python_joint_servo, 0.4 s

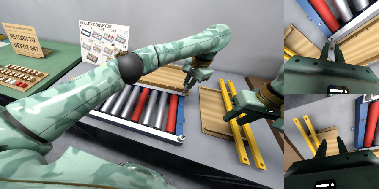R joints 140 56 -126 129 131 -90 92, 401 -244 155, 0 0 -100, 0 100 0, 33. L joints 96 -15 -72 46 115 -124 51, 557 -96 128, 0 1 -100, 78 63 1, 19. Torso joints 250. Base. Head 17 52. Camera 176 22 469, 59 18 -78, 30 -95 0
right.servo_j([2.449, 0.970, -2.195, 2.258, 2.288, -1.566, 1.602])
right.gripper.move(0.033)
left.servo_j([1.670, -0.268, -1.262, 0.802, 2.012, -2.170, 0.898])
left.gripper.move(0.019)
torso.move(0.250)
base.move(0.000, 0.000, 0.000)
head.move(0.302, 0.902)

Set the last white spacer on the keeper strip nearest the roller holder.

left.servo_j([1.654, -0.264, -1.268, 0.813, 1.997, -2.156, 0.896])
left.gripper.move(0.000)
head.move(0.300, 0.902)
